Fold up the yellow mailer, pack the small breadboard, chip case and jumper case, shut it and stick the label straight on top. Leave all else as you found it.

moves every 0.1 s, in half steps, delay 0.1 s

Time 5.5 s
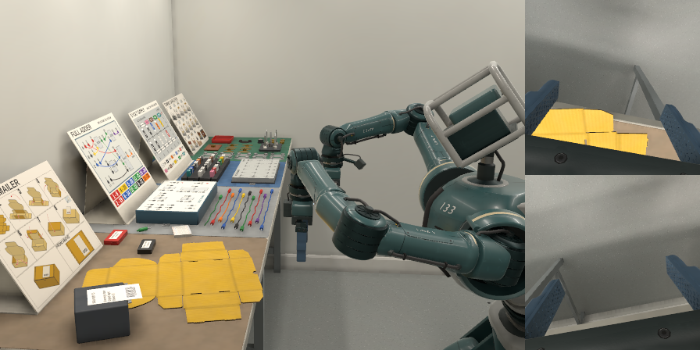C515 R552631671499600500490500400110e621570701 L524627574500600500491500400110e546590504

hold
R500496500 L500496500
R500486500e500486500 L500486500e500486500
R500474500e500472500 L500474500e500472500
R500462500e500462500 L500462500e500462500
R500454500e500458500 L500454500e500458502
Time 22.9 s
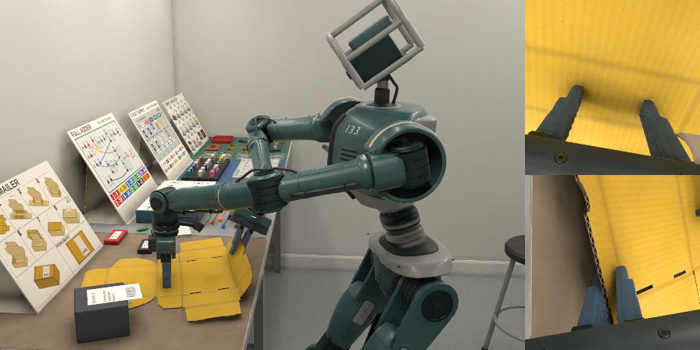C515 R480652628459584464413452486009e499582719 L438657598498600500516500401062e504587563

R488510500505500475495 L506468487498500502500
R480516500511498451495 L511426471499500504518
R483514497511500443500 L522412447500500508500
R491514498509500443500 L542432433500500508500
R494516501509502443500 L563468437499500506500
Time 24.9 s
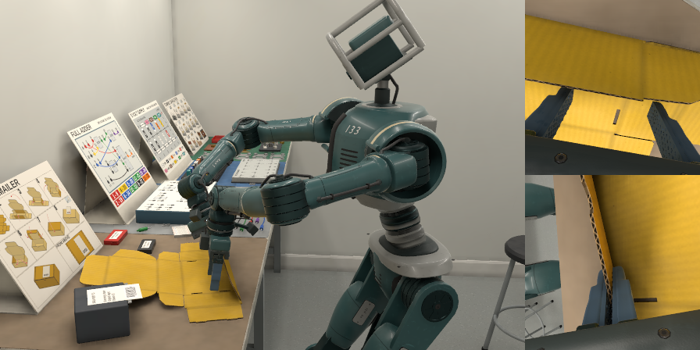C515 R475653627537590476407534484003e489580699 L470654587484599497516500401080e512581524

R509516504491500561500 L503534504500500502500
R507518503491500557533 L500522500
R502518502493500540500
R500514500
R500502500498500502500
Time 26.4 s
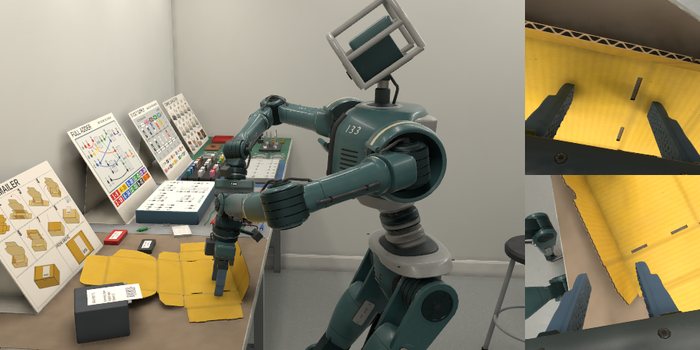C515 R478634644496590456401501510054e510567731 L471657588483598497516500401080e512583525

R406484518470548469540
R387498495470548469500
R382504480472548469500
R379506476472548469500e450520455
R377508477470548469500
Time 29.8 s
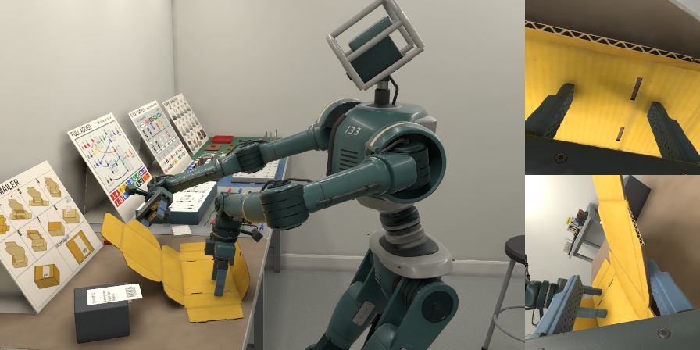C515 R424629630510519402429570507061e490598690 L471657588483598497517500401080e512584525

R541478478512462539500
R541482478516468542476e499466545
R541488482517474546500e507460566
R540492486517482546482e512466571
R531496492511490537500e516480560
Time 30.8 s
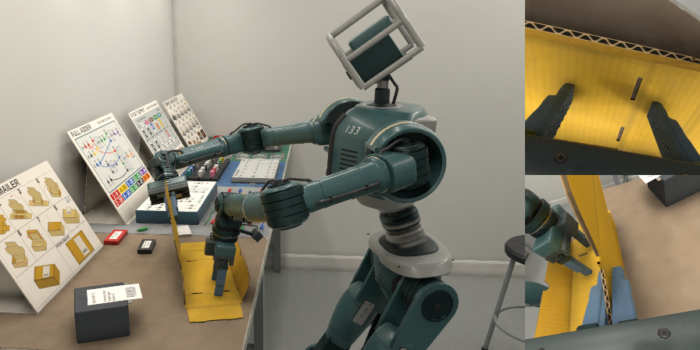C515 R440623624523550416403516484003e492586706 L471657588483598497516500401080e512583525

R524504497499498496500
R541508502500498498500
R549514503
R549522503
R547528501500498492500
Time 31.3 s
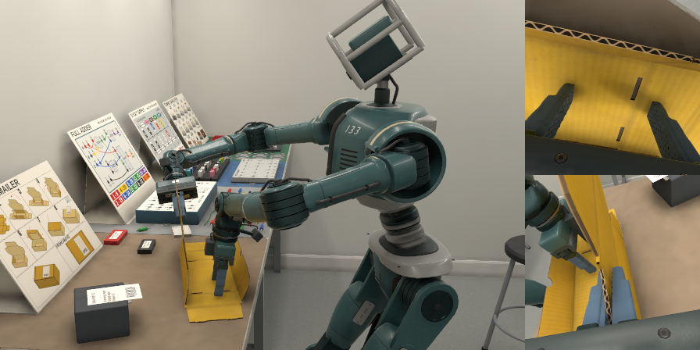C515 R446623625520550416402511484003e496586713 L471657589483598497516500401080e512583525

R541530500501498494500
R526524497
R509512494
R486498490502498487500
R467486486503498485500
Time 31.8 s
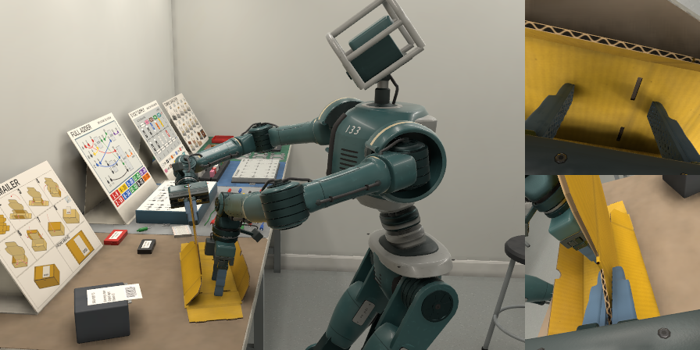C515 R453627626520550416402511483003e500588718 L471657589483598497516500401080e512583525

R452484485502500487500
R450490483502500489500
R456502484
R467510486501500496500 L500514500500498498460
R482514489 L500472500501498494460
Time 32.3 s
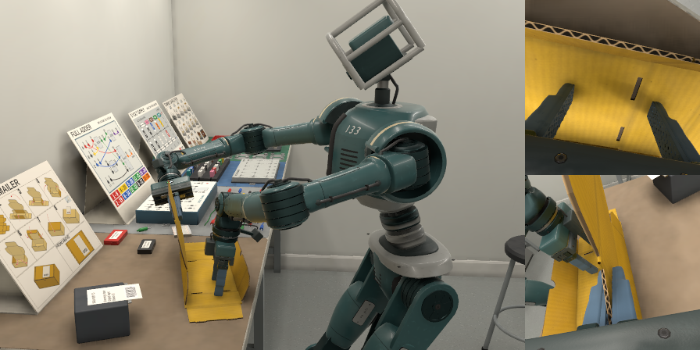C515 R442623624524549417403519483002e493587706 L471657589483598497516500401080e512583525

L504424499502498489460
L519396492502500489460
L542404484502500489460
L567438469502498489460
L592472458502498487462
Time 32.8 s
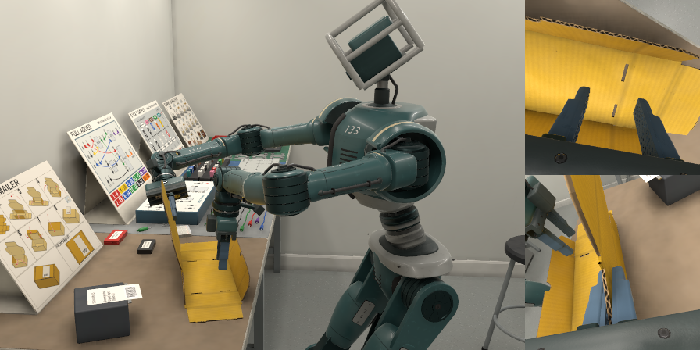C515 R439623624525549417403520483002e491587703 L476639587491600498517500401044e513574521

L601508452502500487500
L593530455502500489500
L558526473500500492500
L518510490
hold
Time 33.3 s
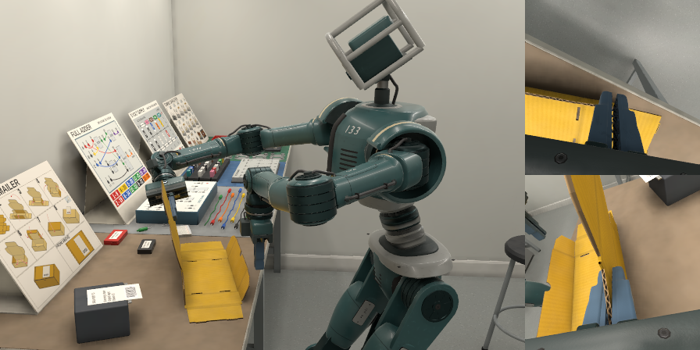C515 R439623623525549417403520483002e492587703 L499639577499600500517500401002e524575507

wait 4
L498502498
hold
hold
L500502500
hold
L499516496
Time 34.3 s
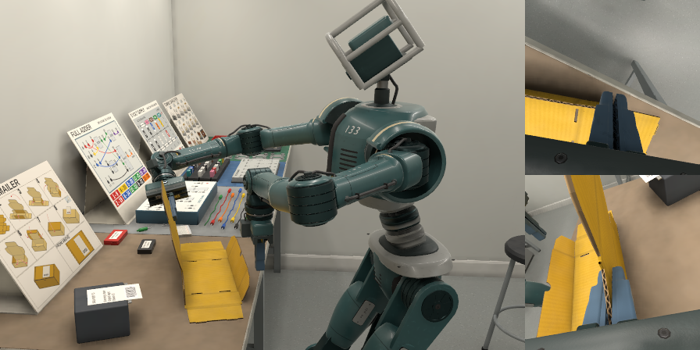C515 R439623623525549417403520483002e491587703 L499639576500600499517499401002e524575507

L500544492
L491556487
L475550487
L457532488
L441516489e488502512
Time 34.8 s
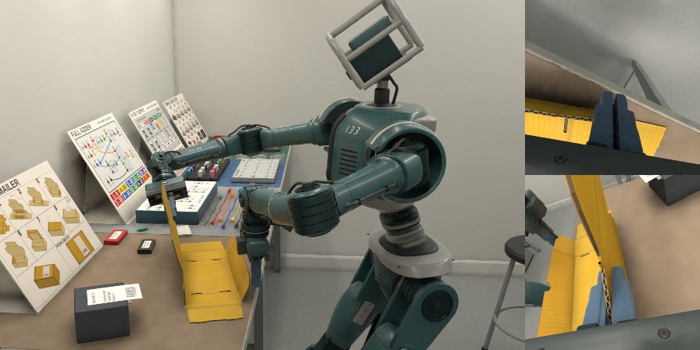C515 R439623623525549417403520483002e491587703 L495650574500600499517499401002e524580507

L435506498e478492523
L436510514e470500534
L441510534
L452510548
L461510563
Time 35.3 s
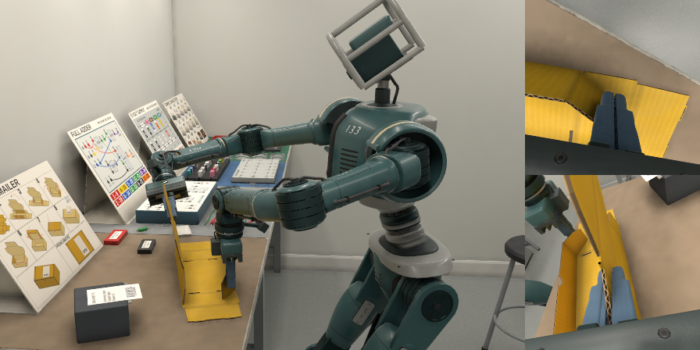C515 R439624624525550417403519482003e492587703 L480650576501600499518499402000e519579513

L482510575
L513512567
L534504559
L534498540
L518500517
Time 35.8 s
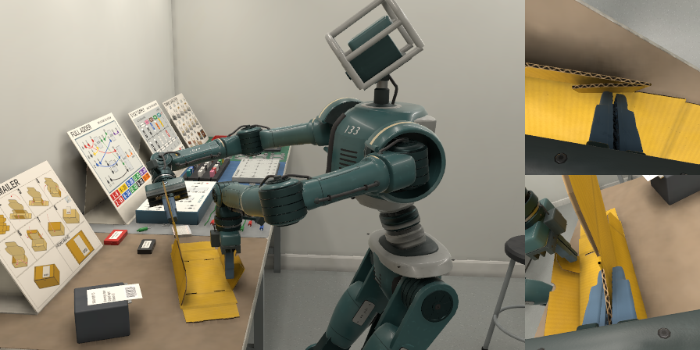C515 R440624623526549417404519481003e491587703 L480651592500600499517499401002e511581525

L485498495502498502500
L446494472505498505500
L429490451509496517500
L443492438517492533500
L464494430521488545500
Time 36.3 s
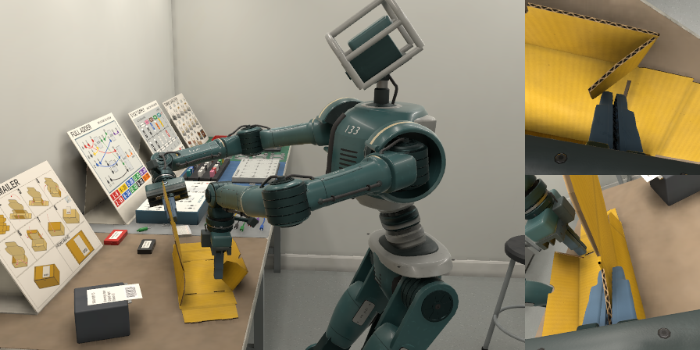C515 R439624623525549417404519482002e491587703 L471650586491599505519506402002e513581522

L483494424524488548500
L489494423524488548500
L487498423524488548500
L481498424524488548500
L475498425524488550500
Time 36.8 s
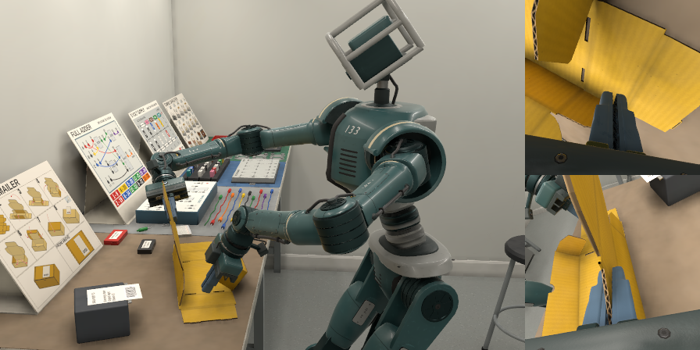C515 R439624623525549417404519482002e492587703 L466648567451585520521534408002e536584497

L456500439518492539500
L427502461
L419502491501498504500e453496521
L437500524
L466500543
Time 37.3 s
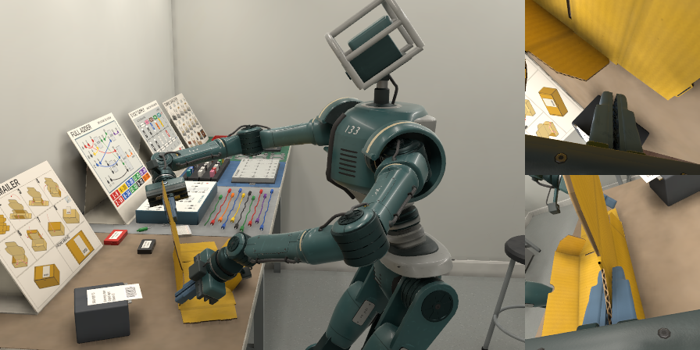C515 R439623623525549416403519482002e492587703 L452648554429565526515550415002e544588493

L489500549500502498500
L512502540502508487500e474484513
L527502525505516473500e474448505
L534500516505520464500e478438502
L536502516507522460500e483462505
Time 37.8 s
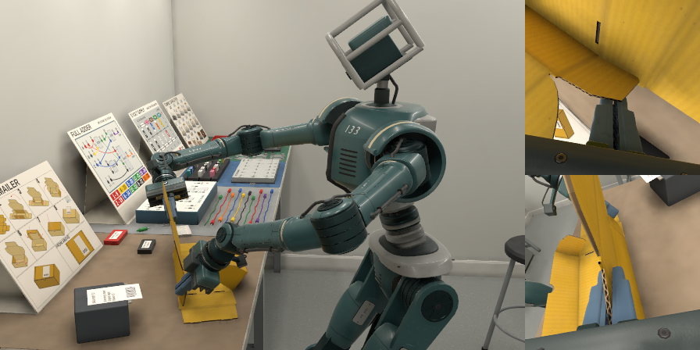C515 R440623623525549417404519482002e492587703 L451648565441574532515550415002e535584498

L537504521508524456500e484494511
L539504533503522463500
L538504552492512477500
L531506567478504492500
L518506580464498505500
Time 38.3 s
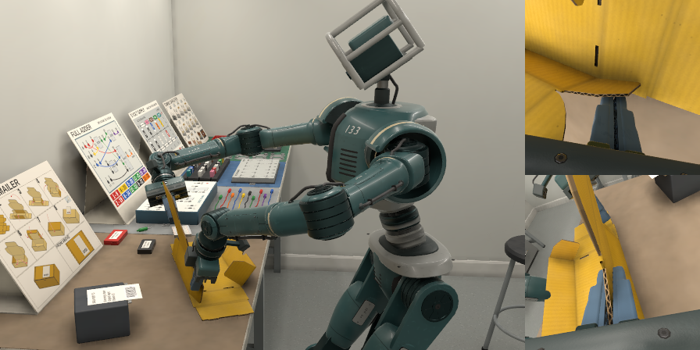C515 R440623624528550418404520479004e491587702 L460648572469588536517542411001e530579501

L499506580454494513500
L479506581448498516500
L465506582449504512500
R500504498500500500500 L498508492501498496500
L497508472
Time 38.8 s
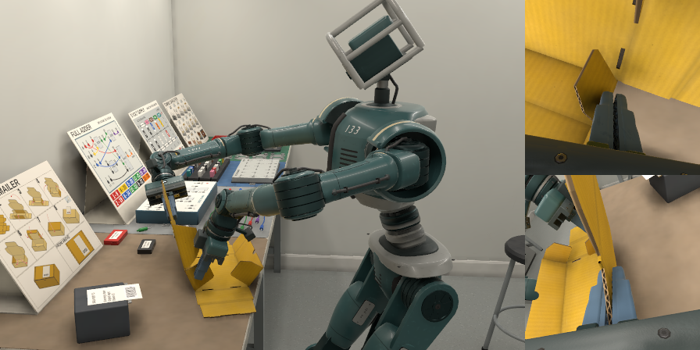C515 R439623625526549417404520482003e491587703 L460648583460591514518522404002e518575513

hold
L501498504496502499500
R498504498
hold
R498504498504500501500 L508500500509498515500
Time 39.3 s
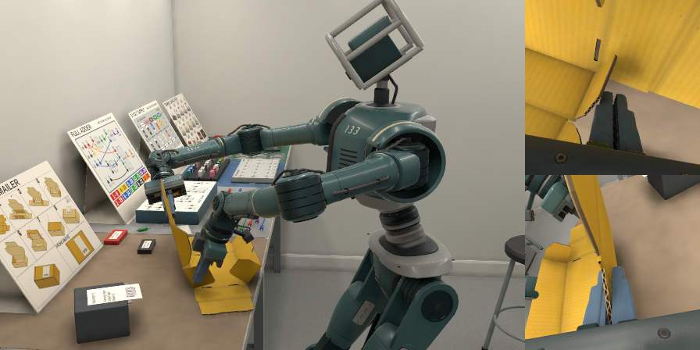C515 R438623629526549417404521482002e492587704 L460648579461591512521521405002e519575512

L521496504523494534500
R501502496 L523492512521494535500
R502502489 L515490524508496523500
R502504487 L502494532492496510500
R501504485 L494498534475498499500
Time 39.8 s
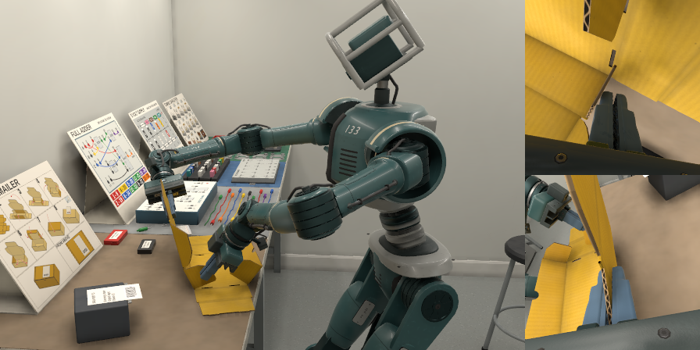C515 R438623628526550417404521482002e491586703 L464647583441579519518535408002e525581506

R501502485 L482500534462500491500
R501502485 L474506534455502488500
R503502483 L472508524463502489500
R503502483 L475508509476500490500
R502502487 L482504501489500494500
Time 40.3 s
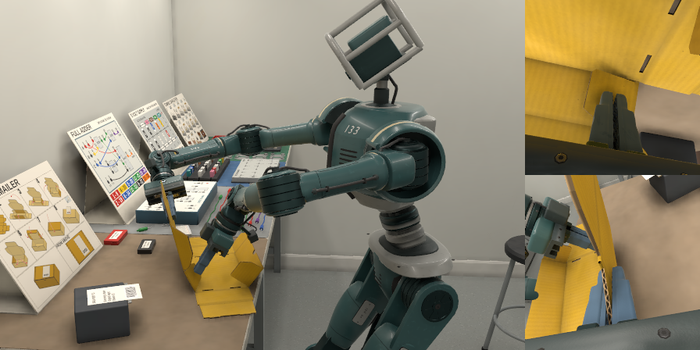C515 R439623624526550417404521482002e491586702 L458648591448585492519502402002e510577526

R501502494
L500512522501500496500
L506528550502500491500
L499536567502500491500
L486532566501500496500
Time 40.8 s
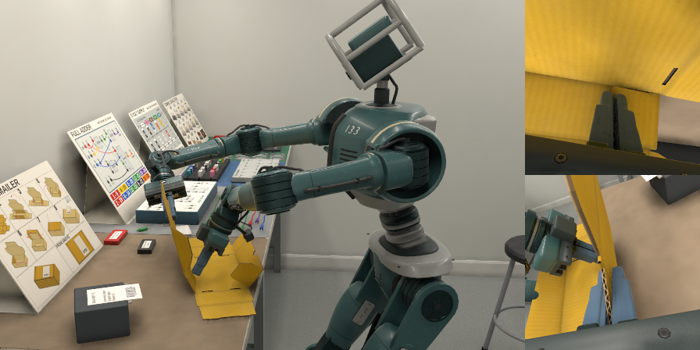C515 R439623623526550417404521482002e491586702 L457652598453588490519499402003e507579535

L478522545
L474510515
L475502499
L474500493
R502510500504500499500 L481500496
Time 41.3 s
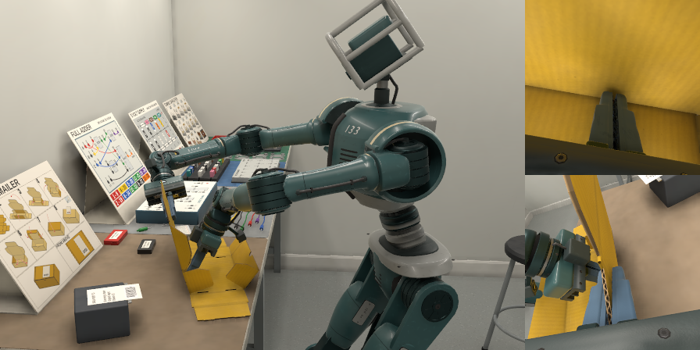C515 R439622623525549417404520482002e491587702 L452656605454588490519499402002e504583545

R506520499 L489500496
R506522499506500499500 L509474494
R506518499 L533440490
R506518501508500498500 L545422479499500506500
L545422467496500513500
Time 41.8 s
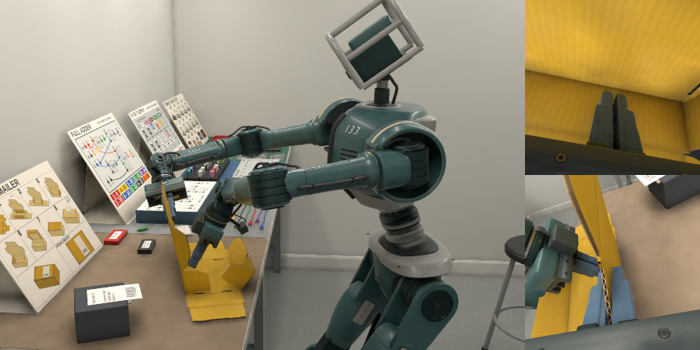C515 R439623623525548416403519483002e491588703 L454649604454588490519499402002e504579542

R504518499 L540424456495500517500
L537424450496500519500
L537424448496500521500
L537426448496500521500
L525448463497498515500
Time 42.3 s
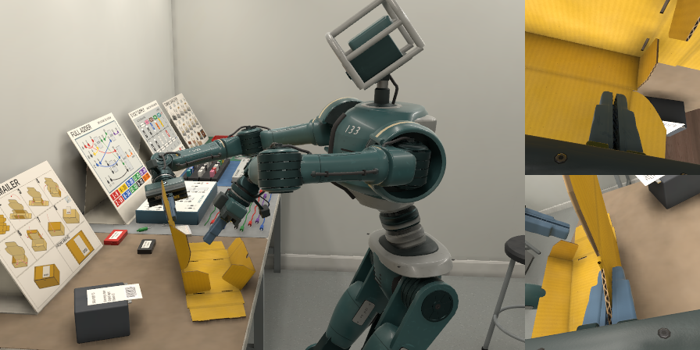C515 R439623623524548416403519483002e492588703 L466626591438578488519499402002e509566528

L509480484
hold
L500502500500500500500
hold
L498502498
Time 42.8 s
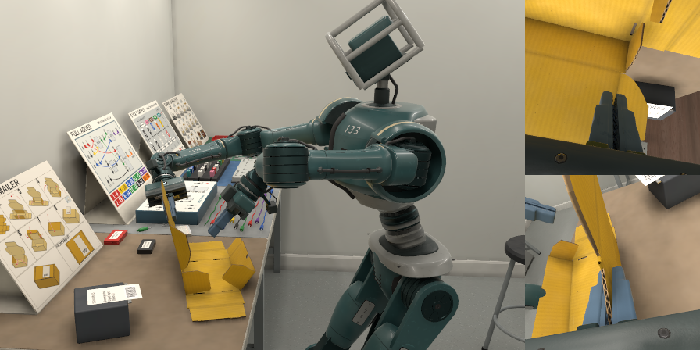C515 R439623623524548416403519483002e492588703 L469621588434574486520499402002e512562523

R508518500 L480502471500502500500
R515518501 L457504435
L452504430500502500500
L464506450
R506520499 L471506467
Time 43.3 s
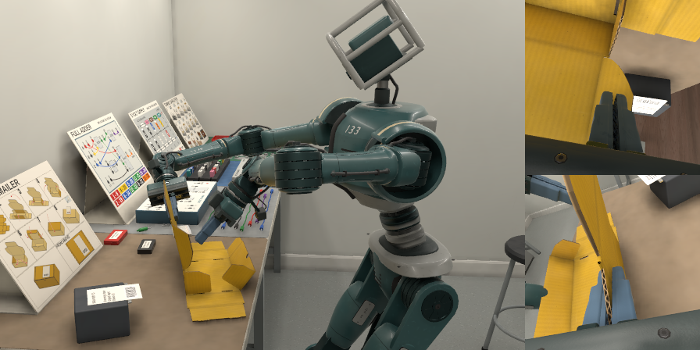C515 R440623623524548415403519483002e492588705 L461622576434574487518499402002e517563515

L474508468
L470508473
L467508478
L494502491
L536494507
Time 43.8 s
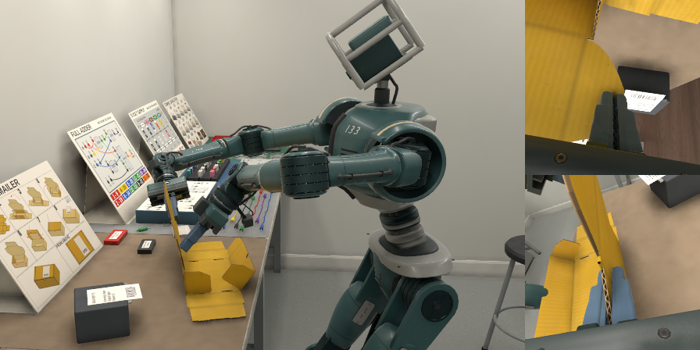C515 R440623623524548416403519483002e492588705 L454623569434574487518499402002e520564511

L559488519
L563488520
L553504508509486494500
L537528491524468485500
L528544478533458479500
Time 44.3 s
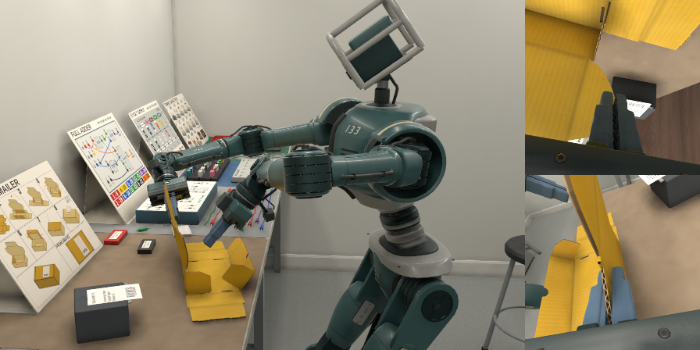C515 R440623623524548416403519483002e492588705 L468623573437577487525504403002e521563510

L528548476533454479500
L528546476533454481500e522526475
L528546478533456481540e524522475
L530538468530452488540
L534528455524448497540
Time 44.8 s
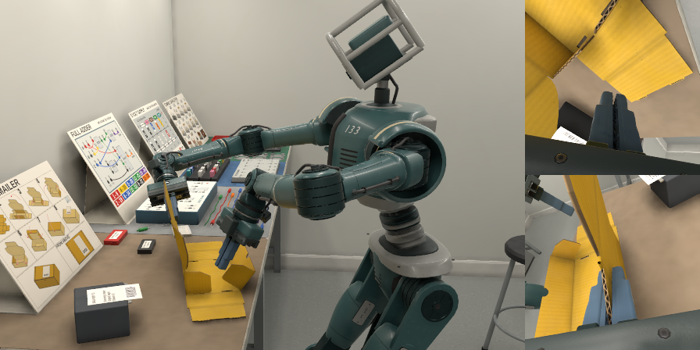C515 R440623623524548416403519483002e492588705 L476635566457590491565523428007e526571504

L537520450519446504540
L535520448518444507540
L531518449518442507540
L529518452518442507540
L525518452518444507540
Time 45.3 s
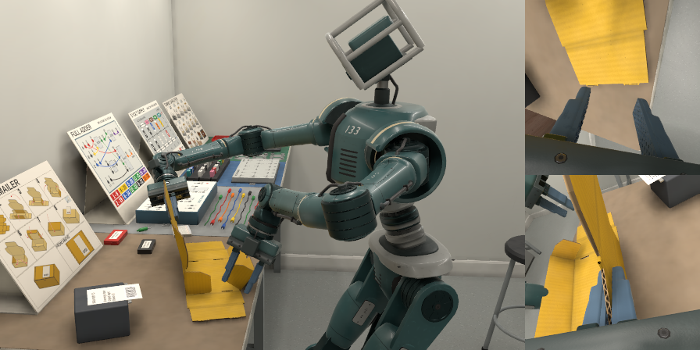C515 R440623623525548416403519483002e492588705 L486641552459590486590537476052e539577494

L523518453517444505534
L516512466511460504500
hold
L500502498500498500500
L498500500
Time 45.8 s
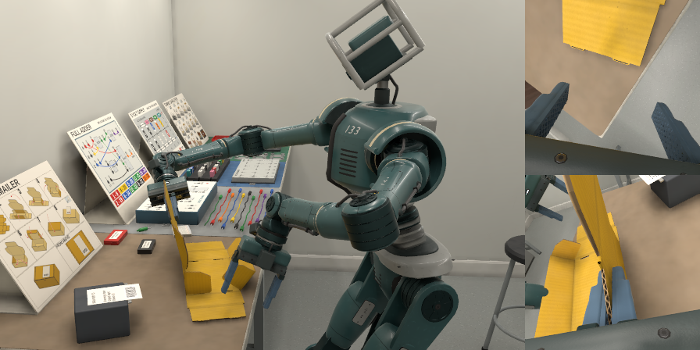C515 R440623623524548416403519483002e492588705 L490643544461590481590542511090e548580490

hold
L483486528502500502500
L462468568507500503500e435494533
L448456591511500504500e416490551
L445452596511500504500e417486555
L437458587509500504500
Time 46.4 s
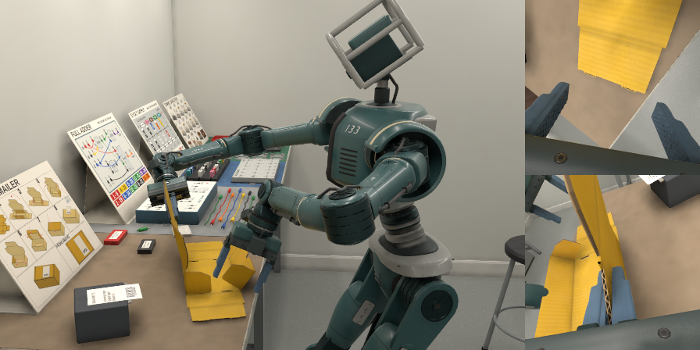C515 R440623623524548416403519483002e492587705 L484637556459590485589543513090e536579496

L425464576509500504500
L425478545507502505500
L436492508
L442500487502500502500
L444502484
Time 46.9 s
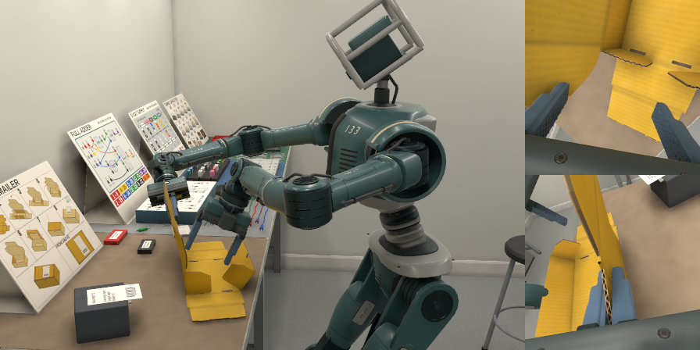C515 R440623623524548416403519483002e492588705 L466629572456589491588545515090e522577509

L461502487500500500500
L484500493
L527504491498500500500
L570510484496500499500
L587520465493500495500
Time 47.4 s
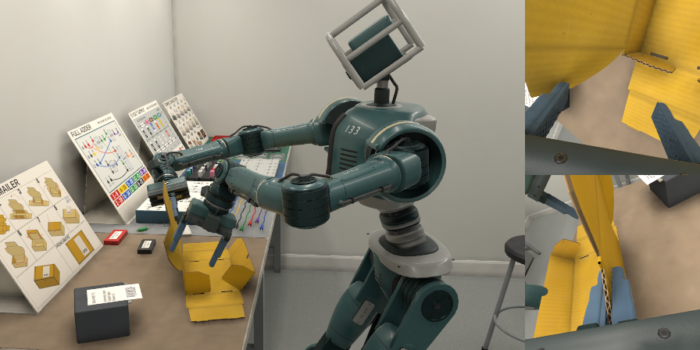C515 R440623623524548415403520483002e492588705 L460629569456589491588545515090e522577509

L579530446491500496500
L571538433491500496500
L566542428493500495500
L561542427493500495500e572504453
L559540427493498495500e572498460
